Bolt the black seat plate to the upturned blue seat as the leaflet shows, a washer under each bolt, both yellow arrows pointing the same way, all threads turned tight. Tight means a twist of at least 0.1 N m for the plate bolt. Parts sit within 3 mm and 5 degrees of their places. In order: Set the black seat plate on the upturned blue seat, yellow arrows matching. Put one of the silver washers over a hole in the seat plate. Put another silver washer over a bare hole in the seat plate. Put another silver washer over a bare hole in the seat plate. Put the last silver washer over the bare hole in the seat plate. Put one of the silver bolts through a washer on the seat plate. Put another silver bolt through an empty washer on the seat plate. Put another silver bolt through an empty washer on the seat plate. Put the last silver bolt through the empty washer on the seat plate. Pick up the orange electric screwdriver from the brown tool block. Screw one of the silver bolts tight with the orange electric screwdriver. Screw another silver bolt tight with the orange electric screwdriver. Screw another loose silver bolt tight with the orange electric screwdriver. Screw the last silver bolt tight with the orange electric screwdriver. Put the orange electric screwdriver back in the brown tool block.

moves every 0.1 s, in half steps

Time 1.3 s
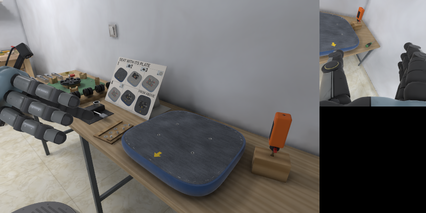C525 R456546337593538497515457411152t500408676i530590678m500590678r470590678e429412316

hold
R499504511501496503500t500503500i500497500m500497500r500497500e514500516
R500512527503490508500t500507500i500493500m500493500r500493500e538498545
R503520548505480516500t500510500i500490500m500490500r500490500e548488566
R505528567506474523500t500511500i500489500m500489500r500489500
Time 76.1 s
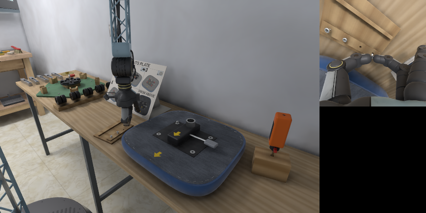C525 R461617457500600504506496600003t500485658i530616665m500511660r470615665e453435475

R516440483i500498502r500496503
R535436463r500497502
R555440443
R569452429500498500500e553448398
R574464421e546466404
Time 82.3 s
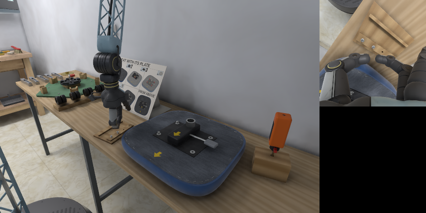C525 R452611440502600503502496600012t500482658i530623658m500516661r470625657e456430470

R483526507
R492514502
hold
hold
hold
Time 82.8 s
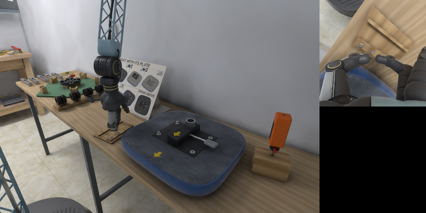C525 R450614440500600503503497600012t500482658i530623658m500516661r470625657e456433470

R502512499
R502524499
R500530500
R500528500
R500520500
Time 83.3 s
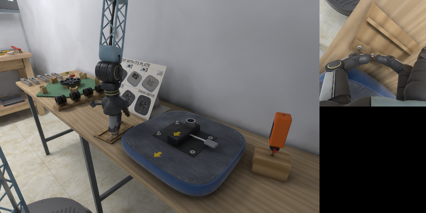C525 R450619441500600503503497600012t500482658i530623658m500516661r470625657e457438470

R499512498
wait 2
R500500500
hold
Rt500502500m500498500
Rt500505500m500494500
hold
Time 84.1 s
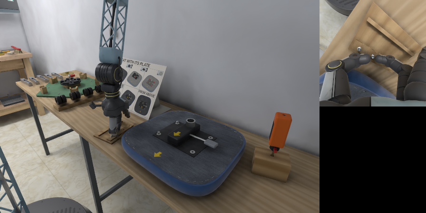C525 R450621440500600503503497600009t500483658i530623658m500515661r470625657e457440470

Rt500505500m500494500
Rt500504500m500494500
Rt500500499i500501499m500497498
Rt500501498i500498502m500495497r500495504
Ri500495504r500493506
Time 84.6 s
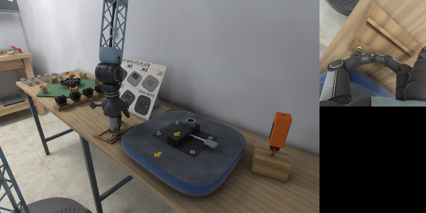C525 R450620440500600503503497600003t500485659i530623659m500511661r470624658e457440470

R500498500t500504498i500494505m500495497r500493506
R500492500i500494505r500492506
R500482500r500492506
R503464497
R510446491i500499500r500493505
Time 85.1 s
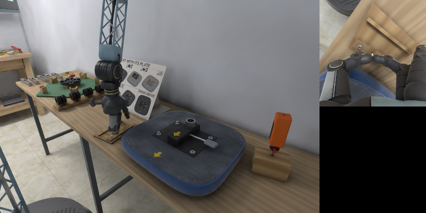C525 R450617440500600503502497600002t500485659i530615665m500511661r470613667e457436469

R528428482503502497500
R541422470504506493500
R559426459508518483500i500495503
R568436454510532476500i500493504
R575448448512544476500
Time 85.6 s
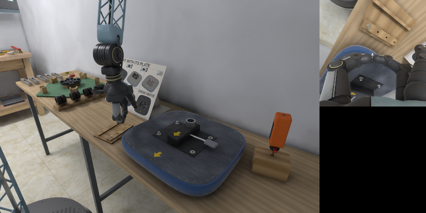C525 R462599432512599507514491599002t500485659i530610668m500511661r470608670e459420462

R577460447513550478500
R579470447512554482500
R575476450511556489500
R576482452510556493500i500499501m500495498
R577488449512556497500
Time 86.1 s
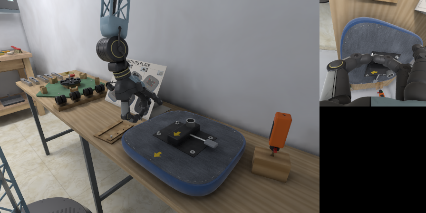C525 R482591419528596507556478580002t500485659i530606670m500511661r470608670e466413445

R577492449513556501500
R577494449513556503500
R577496449512556505500
R579500449511556509500
R582504450511554516500
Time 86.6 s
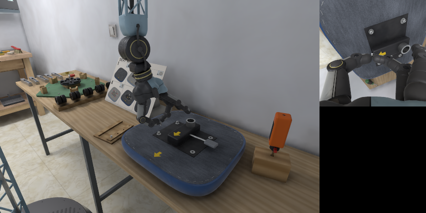C525 R502590406527596502588474541002t500485659i530606671m500511661r470608670e473409417

R585510447508552521500
R588516444507550525500
R587522447505544526500
R576526452504528522500
R558530463502514516500
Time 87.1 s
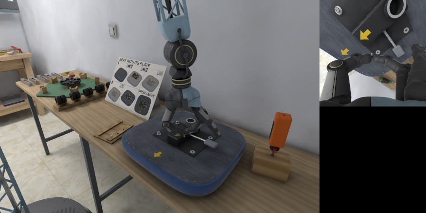C525 R523594392508600500600492502002t500485659i530605671m500511661r470608670e477417390

R537528475500504508500
R523522487
R511512495
hold
hold
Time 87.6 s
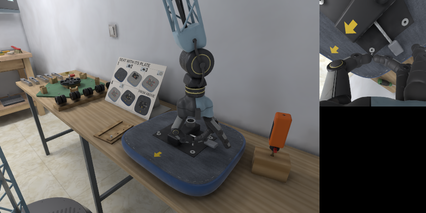C525 R529599389504600500600496500002t500485659i530606671m500511661r470608670e479425385

R498498501500500500500
hold
R500500500
R500502500
R501514498
R501528498
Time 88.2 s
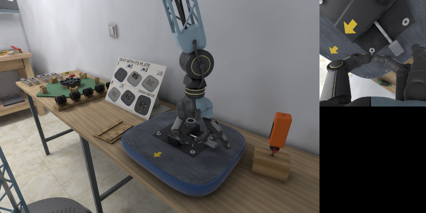C525 R529600389504600500600496500002t500485659i530606671m500511661r470608670e479425385

R501534498
R500530500
R500520500
R500512500
hold
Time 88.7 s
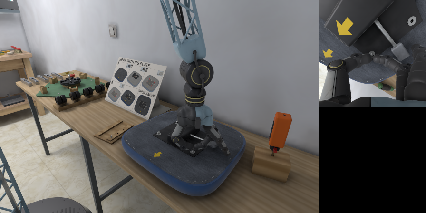C525 R529607388503600500600497500002t500485659i530606671m500511661r470608670e480432385

hold
hold
R499500502
R499504504
R499510504
hold
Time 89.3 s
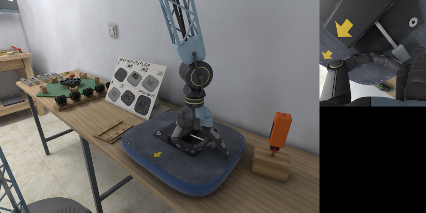C525 R529608389503600500600497500003t500485658i530605671m500511661r470608670e480433385

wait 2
Rt500503498m500496498
Rt500501499m500499499
Rt500499500m500501500
hold
Rt500498500m500501500
Rm500502500
Rt500495500m500504500
Rm500505500
Rt500497500i500509495r500508495
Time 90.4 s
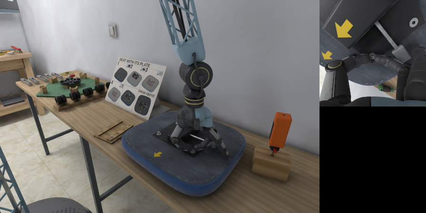C525 R529608389503600500600497500010t500482658i530606671m500515661r470608670e480433386

Rt500499500i500514491r500512491
R500498500i500514489r500511491
R498486501i500508494r500505496
R494474502t500501500i500505496m500500499r500506495
R480460510499502496500i500505496
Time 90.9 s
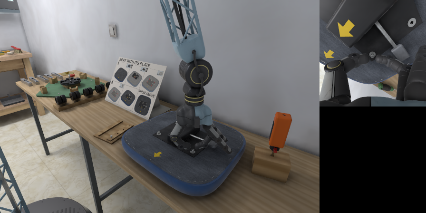C525 R528605389504600500600496500013t500481658i530620661m500517661r470617663e480430386

R460454520500504494500i500505496r500505496
R437454534501514483500r500505496
R418462540503526474500r500505496
R407472545507538471500i500502498r500504496
R407480545510546475500
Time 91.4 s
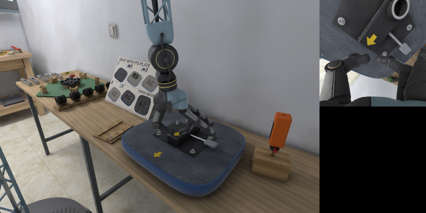C525 R515596396518598500598482487012t500481658i530623659m500517660r470622659e476414399

R407488540513552480500r500502498
R410494542517554487500
R410498544519554495500i500503497e500502500
R410502544519554501500e503506489
R411506546518554505500e505512482
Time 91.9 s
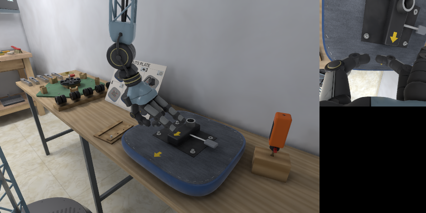C525 R490593408531595501575476438012t500481658i530623659m500517660r470625657e476412404

R412510543519556507500e508520475
R414514543518556512500
R415516544514554515500
R411524547512552520500
R410530548507550525500
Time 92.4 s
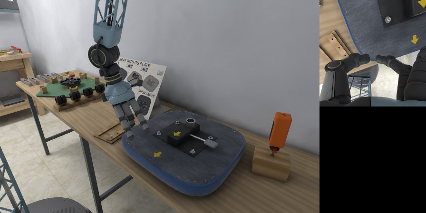C525 R469596419523597501541491409012t500481658i530622659m500517660r470625657e478419401

R413540547504544528500
R417548546499536527500
R428552539496524522500
R445550528496510514500
R465542516498502507500
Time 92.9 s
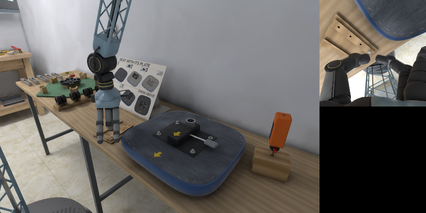C525 R448608430503600497511497401012t500481658i530622659m500517660r470625657e479431413

R479532508
R493518504
hold
hold
hold
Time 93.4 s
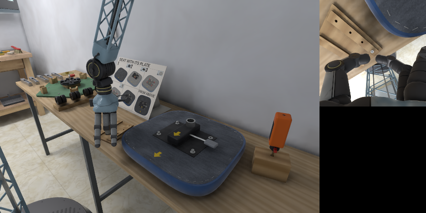C525 R445614432501600496511496401012t500481658i530622659m500517660r470625657e480437414

R500510500
R502522499
R502530499
R502530499
R500522500
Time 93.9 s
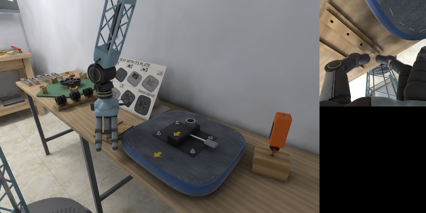C525 R445618432501600496511496401012t500481658i530622659m500517660r470625657e480442414

R500512500
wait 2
R500500500
hold
Rt500502500i500502498m500498500
Rt500505500m500495500
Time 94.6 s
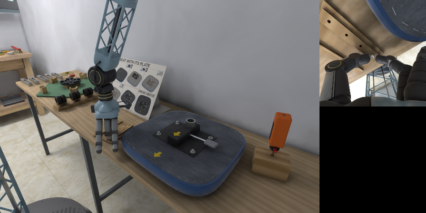C525 R445620432501600496511496401011t500482658i530622660m500516660r470625657e480444414

hold
Rt500505500i500503497m500495500
Rt500504500m500495500
Rt500499500m500499500
Rt500501498i500502498m500497497r500497503
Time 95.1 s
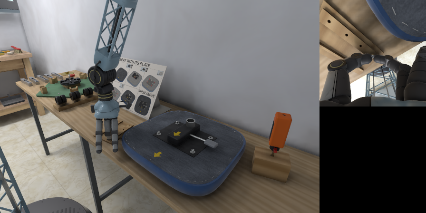C525 R445620432501600497511496401003t500486659i530621660m500512661r470625657e480443414

Ri500498501m500496497r500493506
R500498500t500503498i500496503m500496498
R500492500i500496503r500493506
R500480500r500492506
R504462499i500501499
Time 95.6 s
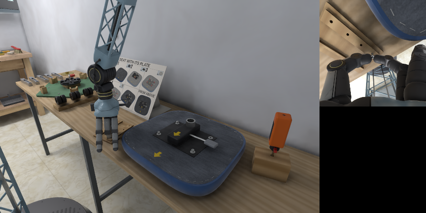C525 R445618432501600497511496401003t500486658i530612668m500512660r470615665e480442414

R512444497r500496503
R534430486501500496500r500497502
R555426474504500491500r500497502
R575434464505502482500
R588446459507502473500
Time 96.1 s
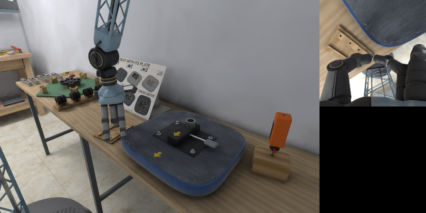C525 R458601426510599499510498401003t500486658i530610669m500512660r470610669e479424406

R599458460507502471500i500504497r500498501
R604466463506502471500
R609474466504504476500
R609478467501504483500r500497501
R613482473499504490500
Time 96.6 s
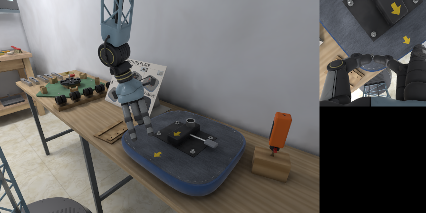C525 R485593417529596501507499400003t500486658i530610669m500512660r470607670e477417388

R614486477498504494500
R615490480
R618490484498504501500
R618492484498504507500
R615494489497504513500
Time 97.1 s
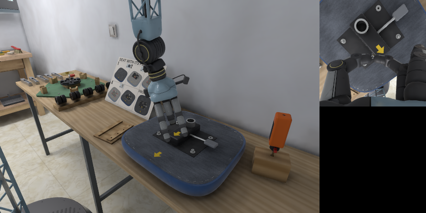C525 R515591412527596499504498400003t500486658i530610669m500512660r470605670e476412396

R600496495498502515500
R583496500498502515500
R570498497498502515500e492536614
R574500498497500518500e496548588
R582502496496500522500e501566564
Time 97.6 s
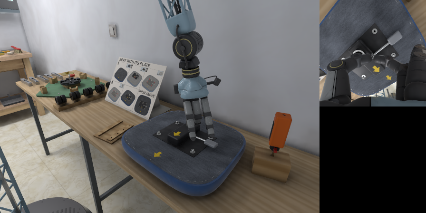C525 R536591411512599498503498400003t500486658i530610669m500512660r470605670e474418423

R586506497496502524500e505580546
R572516497497502518500e511586524
R549530499497500511500
R526536497
R510532499
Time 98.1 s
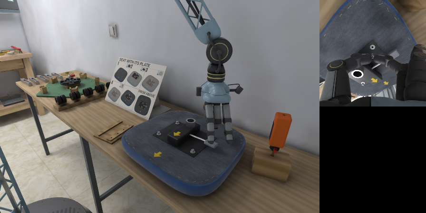C525 R549596410500600496503496400003t500486658i530610669m500512660r470605670e476438430

R502520499
hold
hold
hold
R501516498
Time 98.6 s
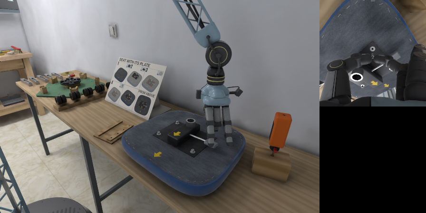C525 R549598410501600496503496400003t500486658i530610669m500512660r470605670e477440429

R503534497
R501540498501500502500
R500530500
R500518500
R500512500
